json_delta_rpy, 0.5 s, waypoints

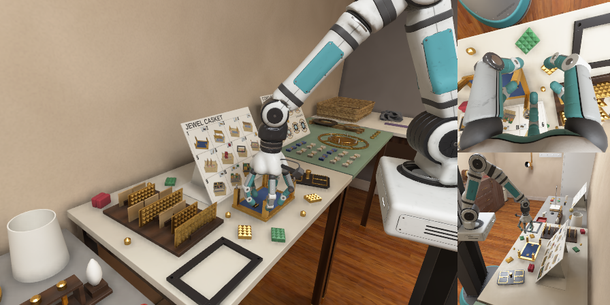R 455 111 110, 0 0 -100, 99 16 0, 66, tips 0 -41 147, 39 -13 147, 24 34 147, -24 33 146, -39 -13 147. Base. Camera 290 831 518, 35 -87 -35, -92 -38 5

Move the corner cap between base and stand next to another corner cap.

{"arm": {"position": {"x": 115.2, "y": -21.0, "z": -25.0}, "rotation": {"roll": -0.3, "pitch": 0.1, "yaw": -18.0}, "grip": 0.20, "thumb": {"thumb_x": 0.0, "thumb_y": 16.4, "thumb_z": 0.0}, "index": {"index_x": -15.9, "index_y": 5.1, "index_z": -0.8}, "middle": {"middle_x": -9.9, "middle_y": -13.4, "middle_z": -0.8}, "ring": {"ring_x": 9.3, "ring_y": -13.1, "ring_z": -0.8}, "little": {"little_x": 15.9, "little_y": 5.6, "little_z": -0.8}}, "base": {"forward": -0.1, "left": 0.0, "turn_left": 0.0}}
